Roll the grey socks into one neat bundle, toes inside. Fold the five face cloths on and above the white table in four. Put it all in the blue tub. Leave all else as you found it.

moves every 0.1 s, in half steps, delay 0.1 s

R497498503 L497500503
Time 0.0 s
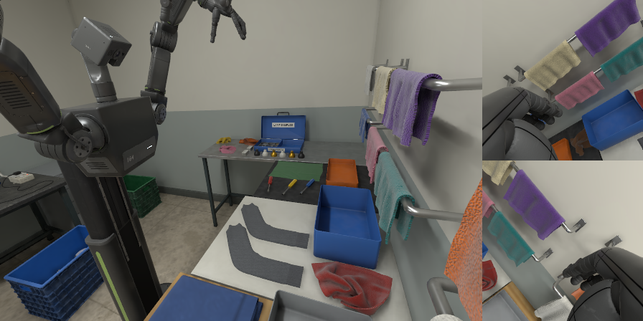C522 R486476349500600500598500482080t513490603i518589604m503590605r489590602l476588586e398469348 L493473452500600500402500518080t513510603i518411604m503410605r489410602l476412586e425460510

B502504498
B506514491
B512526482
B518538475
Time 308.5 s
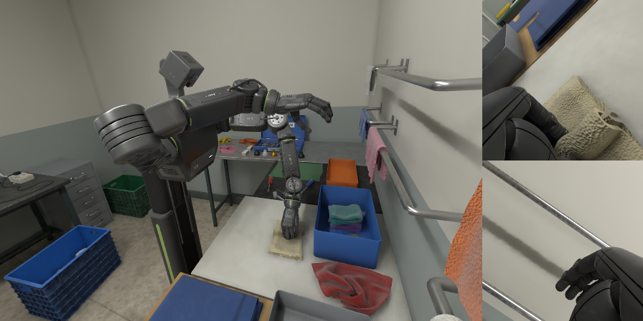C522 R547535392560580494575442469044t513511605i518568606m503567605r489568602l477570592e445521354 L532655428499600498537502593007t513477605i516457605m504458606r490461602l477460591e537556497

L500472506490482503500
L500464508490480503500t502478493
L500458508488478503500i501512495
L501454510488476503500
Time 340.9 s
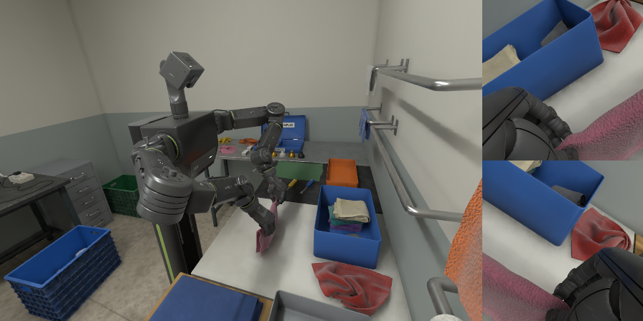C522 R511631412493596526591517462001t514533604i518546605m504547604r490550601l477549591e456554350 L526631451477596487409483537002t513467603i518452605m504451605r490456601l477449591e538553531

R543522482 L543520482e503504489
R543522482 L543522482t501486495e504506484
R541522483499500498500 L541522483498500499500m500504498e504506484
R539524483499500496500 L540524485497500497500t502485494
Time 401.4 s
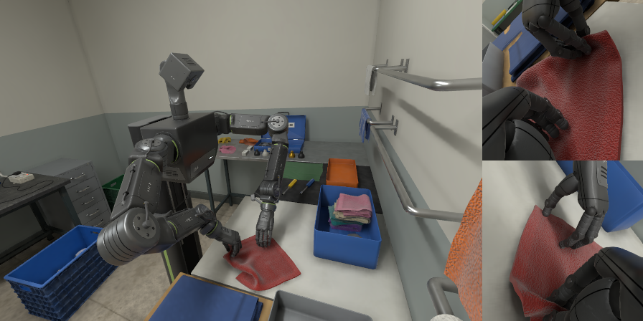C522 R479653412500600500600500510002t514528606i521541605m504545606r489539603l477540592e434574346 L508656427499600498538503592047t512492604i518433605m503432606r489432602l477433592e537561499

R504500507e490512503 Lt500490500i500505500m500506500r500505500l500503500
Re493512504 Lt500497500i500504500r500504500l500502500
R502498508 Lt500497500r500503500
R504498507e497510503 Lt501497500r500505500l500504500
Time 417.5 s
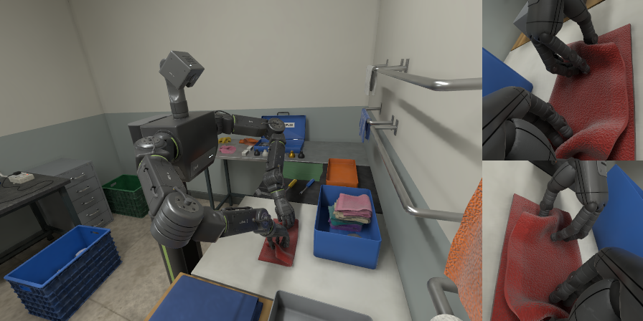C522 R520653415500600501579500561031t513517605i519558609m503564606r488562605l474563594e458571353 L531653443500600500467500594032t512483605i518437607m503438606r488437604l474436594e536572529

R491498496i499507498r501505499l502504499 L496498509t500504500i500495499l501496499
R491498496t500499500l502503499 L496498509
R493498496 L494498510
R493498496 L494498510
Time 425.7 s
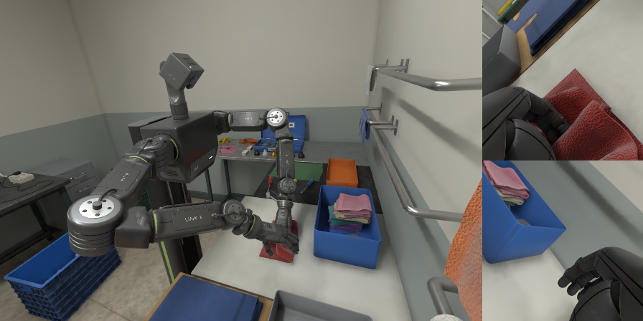C522 R519622377524597502597476504056t512504605i517574606m503574605r489574602l477575591e422563343 L526656428500600498535502594030t512484604i518441605m504441605r489444602l477441592e536554495

Lt500495500i500505500m500505500r500505500l500505500
Lt500494500i500505500m500505500r500505500l500505500
Lt500494500i500505500m500505500r500505500l500505500
Lt500494500i500506500m500505500r500505500l500505500
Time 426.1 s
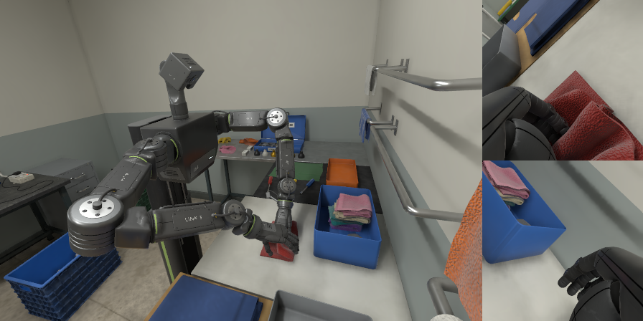C522 R519622377524597502597476504056t512504605i517574606m503574605r489574602l477575591e422563343 L526656428500600499535502594020t512479605i518446605m504447605r489450602l477447592e536554495

Lt501494500i500506500m500505500r500505500l500506500
Lt501493500i500506500m500505500r500506500l500506500
Lt501492499i500507499m500505500r500506500l500506500
Lt500491499i500507499m500505500r500506500l500506500
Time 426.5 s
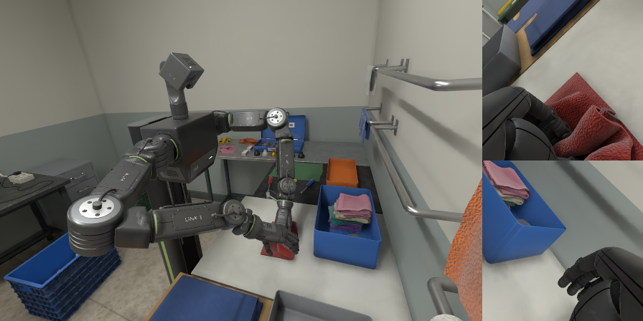C522 R519622377524597502597476504056t512504605i517574606m503574605r489574602l477575591e422563343 L526656428500600499535502594011t512476605i518451606m504452605r489456603l477454592e536554495

Lt500497499i500508499m500506500r501505499l500505500
Li499505499m500506499
Li499502499m500507499
Lm500507499
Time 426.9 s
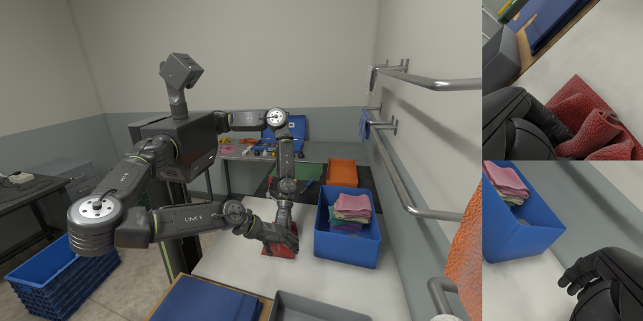C522 R519622377524597502597476504056t512504605i517574606m503574605r489574602l477575591e422563343 L526656428500600499535502594009t512477605i518455606m503456606r490460602l477459592e536554495

Lt501487497i500506498m500502498
Lt502480495i499510497m500503497
Lt502475492i499513495m501505496r500501500
hold
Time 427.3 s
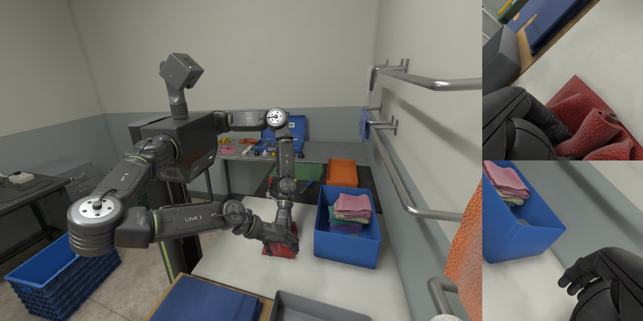C522 R519622377524597502597476504056t512504605i517574606m503574605r489574602l477575591e422563343 L526656428500600499535502594007t512476605i518455606m503456606r490461602l477460592e536554495

hold
Lm500506497
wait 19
L499500502498498501500
L499496504496494501500
L499488504494490502500
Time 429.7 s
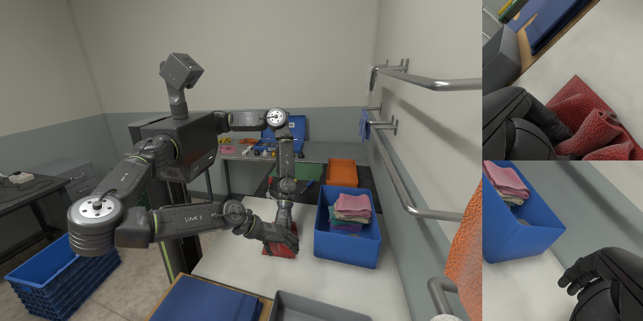C522 R519622377524597502597476504056t512504605i517574606m503574605r489574602l477575591e422563343 L526656428500600498534502594006t512475605i519456606m503456606r489460603l477460592e536554495

L500480506492486502500
L500468506490484503500
L500460508488480503500t503477492
L501454510486480504500
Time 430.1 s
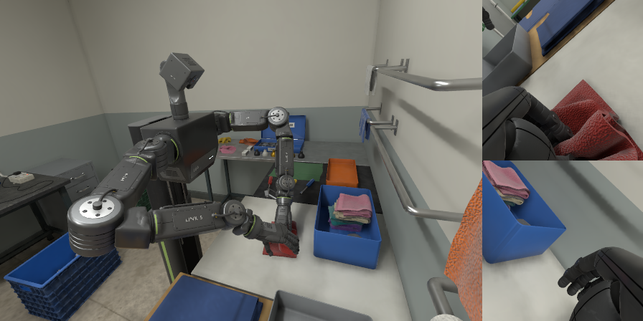C522 R519622377524597502597476504056t512504605i517574606m503574605r489574602l477575591e422563343 L526652429499600494527506596006t512475605i519456606m503456606r489460603l477460592e538554500

L501450512486478504500
L503444512490472503500
L504440514492464502500
L505434517496458501500
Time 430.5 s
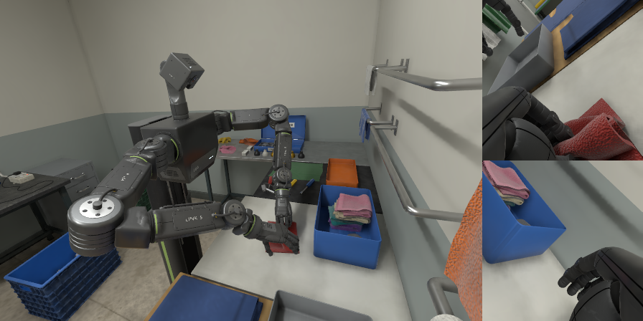C522 R519622377524597502597476504056t512504605i517574606m503574605r489574602l477575591e422563343 L526644430498599488513512598006t511474605i519456606m503456606r489460603l477460592e539553510

L508428521498454501500
L509422525498452501500
L511420526500450500500
L512420530500450500500
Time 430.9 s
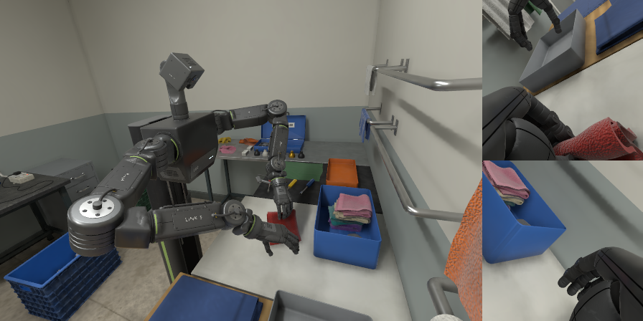C522 R519622377524597502597476504056t512504605i517574606m503574605r489574602l477575591e422563343 L528633433502599486488514598006t511474605i519456606m503456606r489460603l477460592e539549520

L514420529502450499500
L518422530502452501500
L525424531505452503500
L533424530505452503500
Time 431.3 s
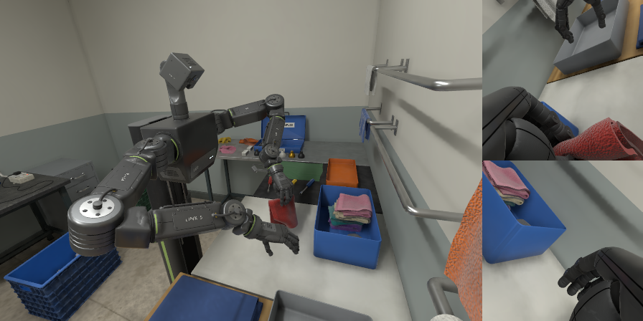C522 R519622377524597502597476504056t512504605i517574606m503574605r489574602l477575591e422563343 L531620437505599488462513591006t510474605i519456606m503456606r489460603l477460592e538543527

L537426529505454505500e481436513
L541430528507456504500
L541436528507460502500
L535446524505466503500
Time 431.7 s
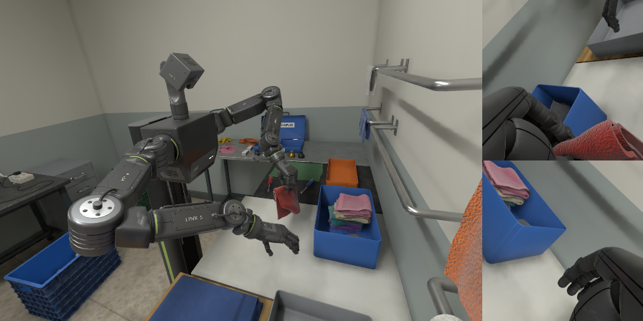C522 R519622377524597502597476504056t512504605i517574606m503574605r489574602l477575591e422563343 L537609442505600492440509579006t510474605i519456606m503456606r489460603l477460592e535534530

L528458519502474501500
L518474514
hold
hold
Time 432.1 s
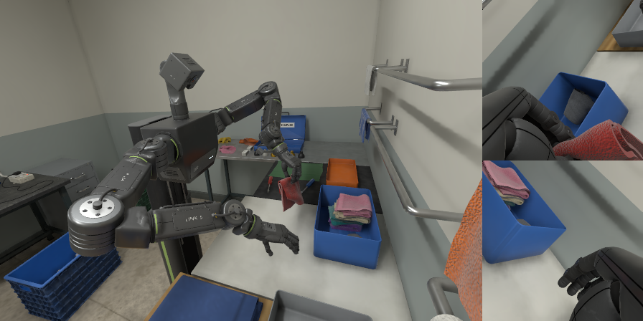C522 R519622377524597502597476504056t512504605i517574606m503574605r489574602l477575591e422563343 L541602445505600494429507570006t510474605i519456606m503456606r489459603l477460592e533528532

L501498502502498499500
hold
hold
hold
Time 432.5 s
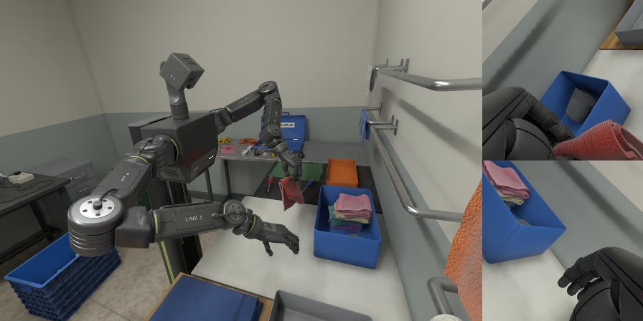C522 R519622377524597502597476504056t512504605i517574606m503574605r489574602l477575591e422563343 L542602445505600495429507570006t510474605i519456606m503456606r489459603l477460592e532527532

hold
hold
hold
hold
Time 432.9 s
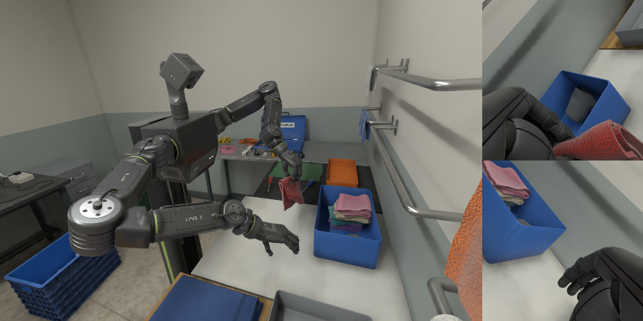C522 R519622377524597502597476504056t512504605i517574606m503574605r489574602l477575591e422563343 L542602445505600495429507570006t510474605i519456606m503456606r489459603l477460592e532527532

hold
hold
hold
hold
